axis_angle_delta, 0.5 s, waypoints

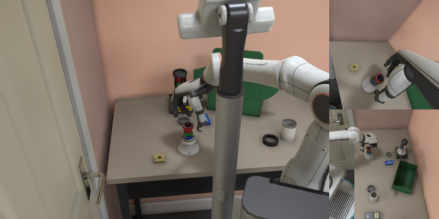R 329 372 137, 0 0 -100, 48 88 0, 77, tips 23 7 176, 25 133 178, 7 79 154, -14 57 94, -30 55 84. Base. Camera -612 58 854, 76 33 -56, 36 -93 -5

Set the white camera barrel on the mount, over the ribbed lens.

position: 0.0 0.0 0.0; gripper: 13.6; thumb: -0.2 -2.3 -0.1; index: 0.8 1.6 -0.1; middle: 0.2 7.0 2.3; ring: 0.0 0.0 0.0; little: 0.0 0.0 0.0
